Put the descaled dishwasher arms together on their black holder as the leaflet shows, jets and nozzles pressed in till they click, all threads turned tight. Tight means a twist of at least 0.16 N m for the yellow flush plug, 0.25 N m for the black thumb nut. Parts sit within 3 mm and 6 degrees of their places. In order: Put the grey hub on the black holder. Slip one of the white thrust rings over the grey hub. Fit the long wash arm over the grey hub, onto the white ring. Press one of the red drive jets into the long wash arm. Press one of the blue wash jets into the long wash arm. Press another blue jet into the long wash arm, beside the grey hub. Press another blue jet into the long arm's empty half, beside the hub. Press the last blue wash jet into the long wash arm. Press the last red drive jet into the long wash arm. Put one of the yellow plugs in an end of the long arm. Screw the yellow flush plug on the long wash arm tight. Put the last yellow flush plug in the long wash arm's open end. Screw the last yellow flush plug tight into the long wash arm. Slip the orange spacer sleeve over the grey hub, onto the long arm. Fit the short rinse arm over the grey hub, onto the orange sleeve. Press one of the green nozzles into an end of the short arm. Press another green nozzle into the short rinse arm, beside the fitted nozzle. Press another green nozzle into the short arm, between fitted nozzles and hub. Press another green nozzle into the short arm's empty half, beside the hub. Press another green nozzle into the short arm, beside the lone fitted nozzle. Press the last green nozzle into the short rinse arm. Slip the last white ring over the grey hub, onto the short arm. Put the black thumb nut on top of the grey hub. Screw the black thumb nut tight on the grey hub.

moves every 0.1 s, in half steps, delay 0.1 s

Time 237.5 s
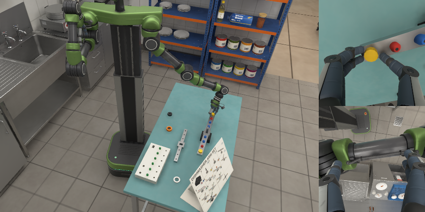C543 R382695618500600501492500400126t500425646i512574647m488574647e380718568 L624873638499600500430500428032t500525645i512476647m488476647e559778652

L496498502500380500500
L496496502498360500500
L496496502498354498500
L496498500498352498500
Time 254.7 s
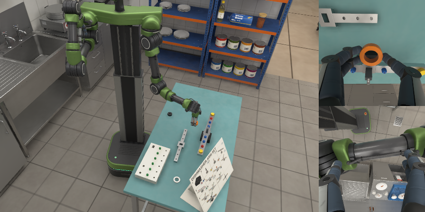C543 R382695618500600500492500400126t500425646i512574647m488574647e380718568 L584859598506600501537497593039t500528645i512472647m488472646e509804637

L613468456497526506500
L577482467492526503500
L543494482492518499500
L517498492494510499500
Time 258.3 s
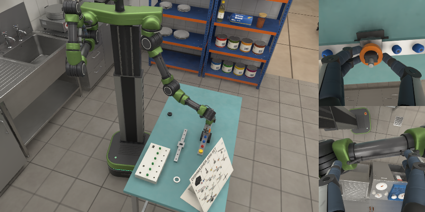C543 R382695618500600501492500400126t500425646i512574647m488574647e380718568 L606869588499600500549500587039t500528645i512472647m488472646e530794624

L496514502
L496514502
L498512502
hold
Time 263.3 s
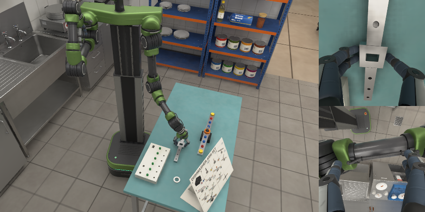C543 R382695618500600501492500400126t500425646i512574647m488574647e380718568 L554893568500600500595500470052t500535645i512466647m488466646e496807644

Lt500501500i500505500m500505500
Lt500495499i500504499m500504499
Lt500484496i500511497m500511497
Lt500473492i500518495m500518495
L500498502t500472491i500520495m500520495
L500496502t500472491i500521494m500521494
L500482502t500473491
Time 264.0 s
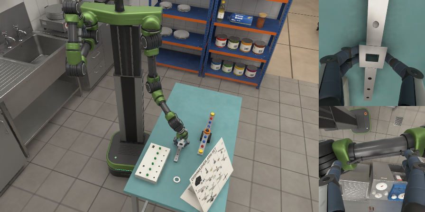C543 R382695618500600501492501400126t500425646i512574647m488574647e380718568 L554893568500600500595500470046t500532645i512469646m488469646e496807644

L500466502
L500446502
L498430502
L498394502
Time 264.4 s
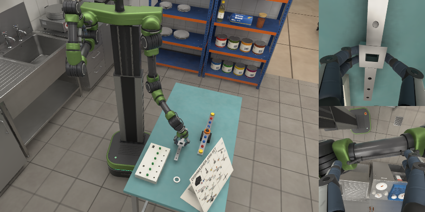C543 R382695618500600501492501400126t500425646i512574647m488574647e380718568 L554889568500600500595500470046t500532644i512469646m488469646e495807645

L500362502500498500500
L502340502
L506340503500492500500
L525368508500478500500
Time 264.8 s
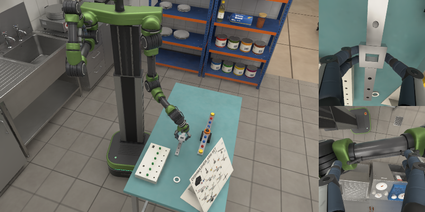C543 R382695618500600501492501400126t500425646i512574647m488574647e380718568 L554870568500600500596500471046t500532644i512469646m488469646e494807648

L547404512500458500500
L574444516500438502500
L590472518500424502500
L600488521500416500500
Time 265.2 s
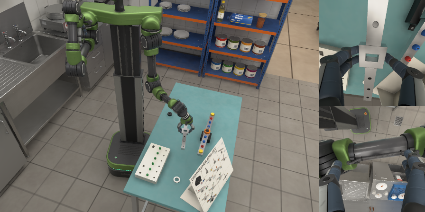C543 R382695618500600500492500400126t500425646i512574647m488574647e380718568 L560853569500600499599500488046t500532644i512469646m488469646e496807644

L604494523502412500500
L604496523502412498500
L604496523502412498500
L602494523502412498500
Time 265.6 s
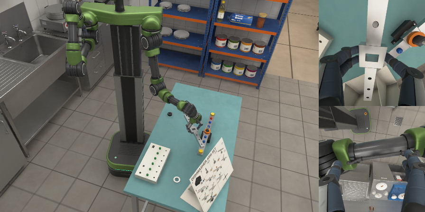C543 R382695618500600501492501400126t500425646i512574647m488574647e380718568 L576852572499600499594501535046t500532644i512469646m488469646e506804634

L598494522502416500500
L584494519500428500500
L564494517500446500500
L537494511500468498500
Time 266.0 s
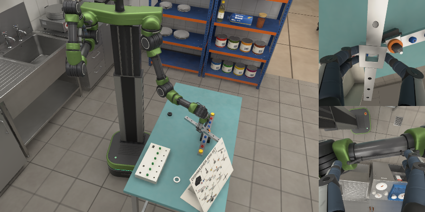C543 R382695618500600500492500400126t500425646i512574647m488574647e380718568 L593852575500600500568501574046t500532644i512469646m488469646e520798624

L517494507500484498500
hold
hold
hold
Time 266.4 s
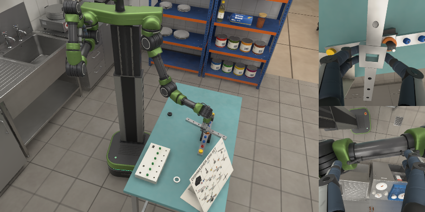C543 R382695618500600500492500400126t500425646i512574647m488574647e380718568 L598852576500600500556500583046t500532644i512469646m488469646e524795621

hold
B502499502
B510496508
B521492516
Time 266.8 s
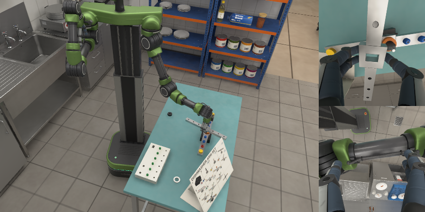C543 R382695618500600500492500400126t500425646i512574647m488574647e380718567 L598852576500600500556500583046t500532644i512469646m488469646e524795621

B531488525
B539484532
L494496495502500500500 B546482537
B550481540
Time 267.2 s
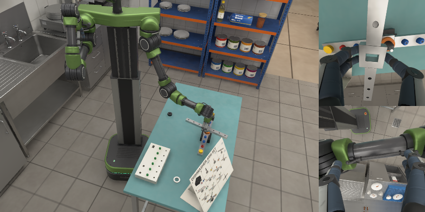C543 R381695604500600500498500400126t500425646i512574647m488574647e381718553 L599852577500600499550500586046t500532644i512469646m488469646e522795616

B551481541
L503498506 B549482539
B545483536
B538486531
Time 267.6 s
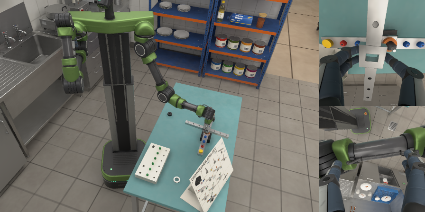C543 R380695575500600501510501401126t500425646i512574647m488574647e388718527 L600852574500600500540500592046t500532644i512469646m488469646e520795606

B529489524
B519493515
hold
hold
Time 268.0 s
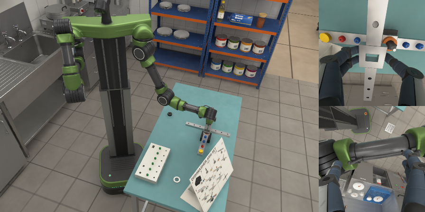C543 R382695559500600501517501402126t500425646i512574647m488574647e393717511 L601852574500600500533500594046t500532644i512469646m488469646e519795600

hold
hold
hold
hold
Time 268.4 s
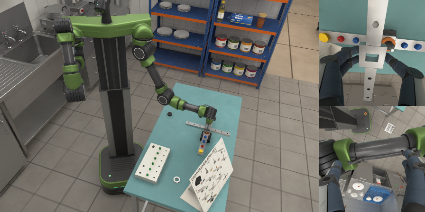C543 R382695561500600500517500402126t500425646i512574647m488574647e393717510 L601852576500600500533500594046t500532644i512469646m488469646e519795599

hold
hold
hold
hold
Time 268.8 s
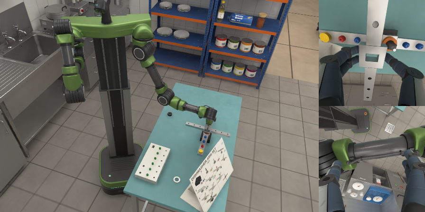C543 R382695559500600501517501402126t500425646i512574647m488574647e393718510 L601852574500600500533500594046t500532644i512469646m488469646e519795599

hold
hold
hold
hold
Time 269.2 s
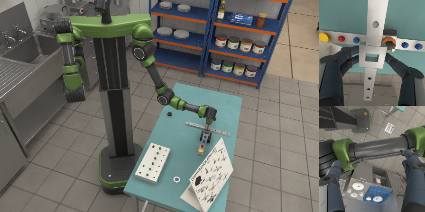C543 R382695560500600500517500402126t500425646i512574647m488574647e393718510 L601852575500600500533500594046t500532644i512469646m488469646e519795599

L502496518
L507496540
L516498567498500500500
L521504578
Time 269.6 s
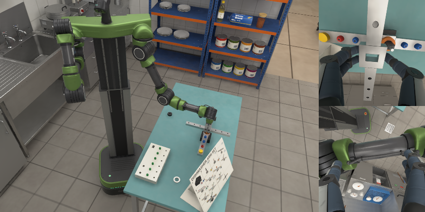C543 R382695559500600501517501402126t500425646i512574647m488574647e393718510 L602852576500600500533500594046t500532644i512469646m488469646e519795600

L518520571498500500500
L510536549
L504544526
L499540510
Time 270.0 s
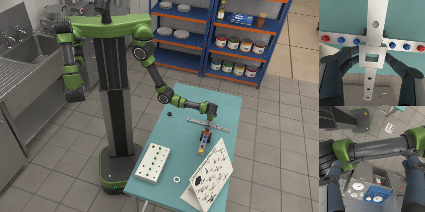C543 R382695560500600500517500402126t500425646i512574647m488574647e393718510 L605855587500600499533501594046t500532644i512469646m488469646e519796604

L498526502
hold
hold
hold
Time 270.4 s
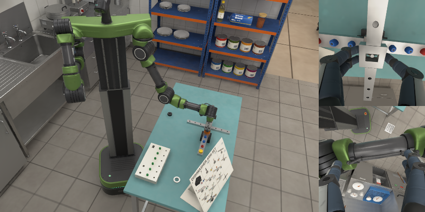C543 R382695560500600501517501402126t500425646i512574647m488574647e393718510 L605861588500600499533501594046t500532644i512469646m488469646e520796604

hold
hold
hold
L496498502
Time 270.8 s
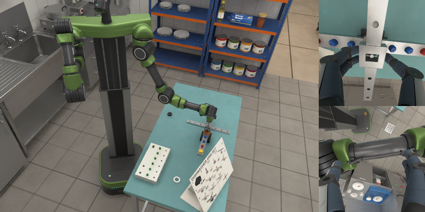C543 R382695560500600500517500402126t500425646i512574647m488574647e393718510 L606861588500600499533501594046t500532644i512469646m488469646e520796604

L496500502
L496504502
L498508502
L498510502
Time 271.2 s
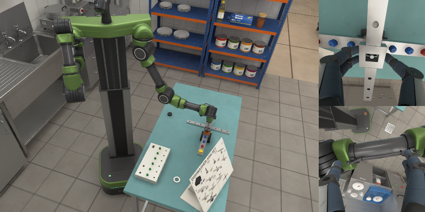C543 R382695560500600501517501402126t500425646i512574647m488574647e393718510 L605862588500600499533501594046t500532644i512469646m488469646e520796604

L498512502
L496512502
L496512502
L496510502
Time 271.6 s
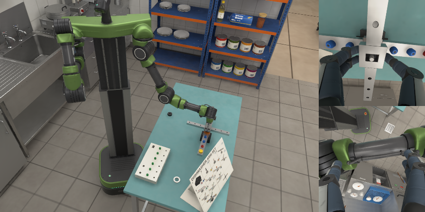C543 R382695560500600500517500402126t500425646i512574647m488574647e393718510 L605864588500600499533501594046t500532644i512469646m488469646e520796604

L498510502
L498510502
L496512502
L496512502
